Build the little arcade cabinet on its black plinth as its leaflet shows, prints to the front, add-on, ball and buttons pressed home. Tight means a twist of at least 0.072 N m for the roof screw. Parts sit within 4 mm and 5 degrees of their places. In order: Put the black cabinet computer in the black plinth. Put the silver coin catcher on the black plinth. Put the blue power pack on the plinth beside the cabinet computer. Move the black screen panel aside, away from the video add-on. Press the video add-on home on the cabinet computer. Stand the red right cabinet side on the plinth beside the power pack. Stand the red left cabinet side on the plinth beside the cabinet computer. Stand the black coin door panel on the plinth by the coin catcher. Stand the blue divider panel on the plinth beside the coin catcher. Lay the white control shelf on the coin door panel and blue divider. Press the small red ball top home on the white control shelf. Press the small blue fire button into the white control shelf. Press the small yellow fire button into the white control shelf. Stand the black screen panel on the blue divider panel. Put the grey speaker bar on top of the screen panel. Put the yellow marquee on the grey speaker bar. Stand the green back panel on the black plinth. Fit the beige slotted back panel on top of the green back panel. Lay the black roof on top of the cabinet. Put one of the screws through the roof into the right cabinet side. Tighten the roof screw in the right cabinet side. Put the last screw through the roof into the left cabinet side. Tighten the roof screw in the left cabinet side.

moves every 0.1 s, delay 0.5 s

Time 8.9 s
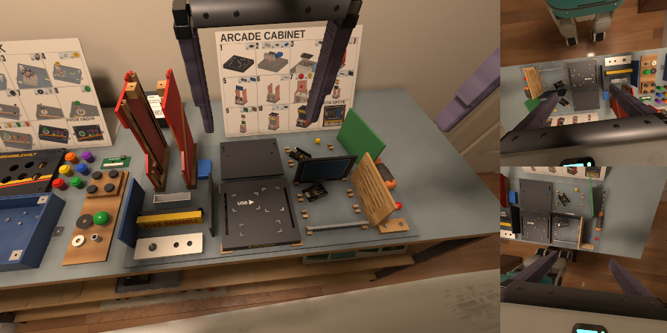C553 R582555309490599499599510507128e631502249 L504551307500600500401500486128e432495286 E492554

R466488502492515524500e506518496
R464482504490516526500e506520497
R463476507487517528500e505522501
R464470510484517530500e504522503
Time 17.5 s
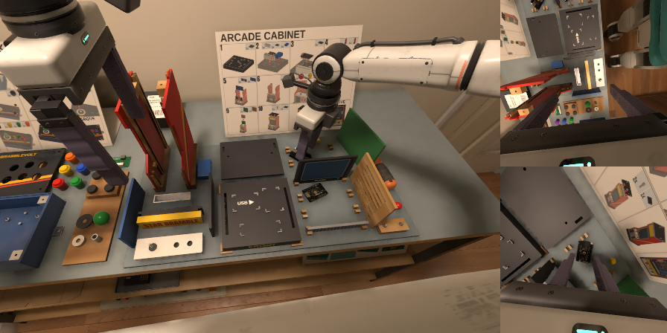C553 R539626355500600500563500577046e592535306 L452566310500600500510500401128e390499267 E492554

R500500500500500500460
R500500500500500500460
R500500500500500500460
hold
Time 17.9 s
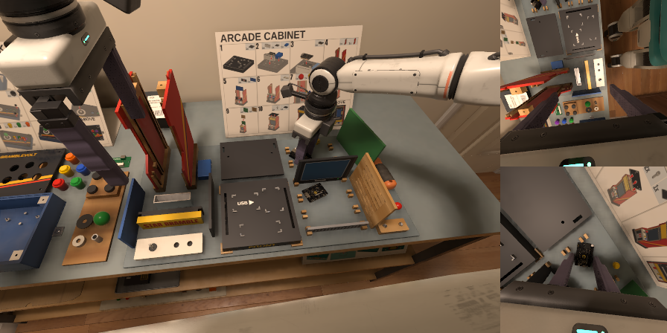C553 R540632355500600500563500577046e590537307 L452566310500600500510500401128e390499267 E492554

R501500500500500500490
R500500500500500500490
R500500500500500500490
hold
hold
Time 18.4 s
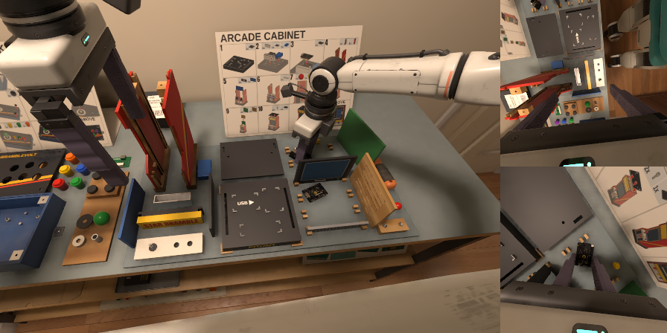C553 R539632355500600500563500577038e590537307 L452567310500600500510500401128e390499267 E492554

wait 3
R498479500
R495461499500502500500
R487466497500512500500
R478482495499523500500
R471492495499529500500e480494508
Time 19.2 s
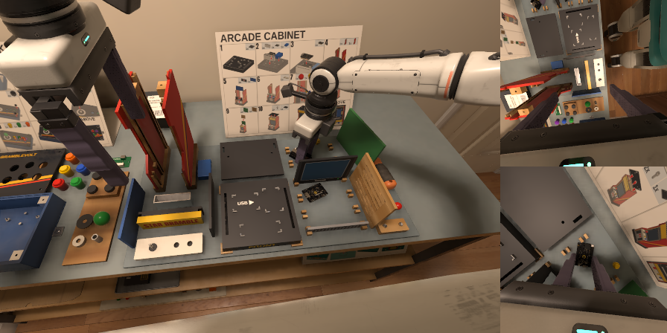C553 R540632355500600500563500578038e590537307 L452567310500600500510500401128e390499267 E492554

R467496494500532500500e478495508
R468498491500533500500e479497507
R470499489500532500500
R472499487500532500500
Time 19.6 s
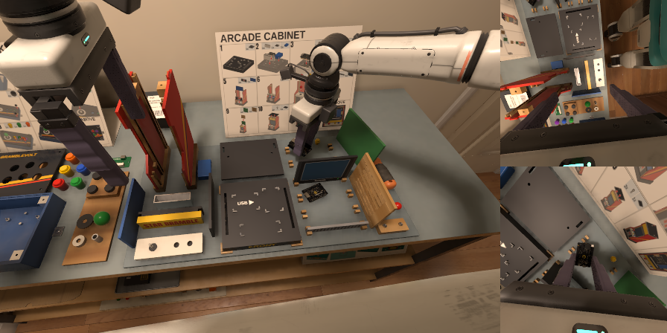C553 R535620354499600500573500569038e591532307 L452566310500600500510500401128e390499267 E492554

R474499485500532501500
R476498484500533501500
R477498482500533500500e485494503
R479498480500532500500e487491502
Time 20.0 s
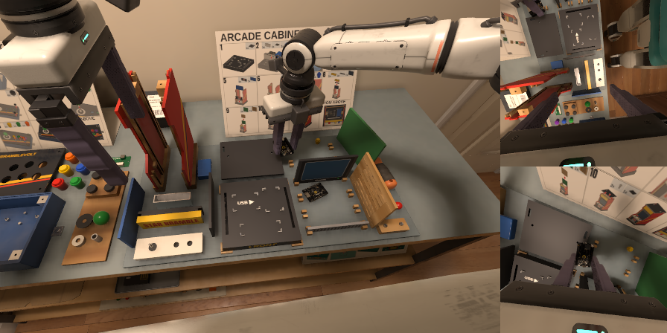C553 R522617351500600500596500527038e582529310 L452566310500600500510500401128e390499267 E492554

R481498478500532500500
R482498477499533501500
R484499475499533501500
R486499472500533500500
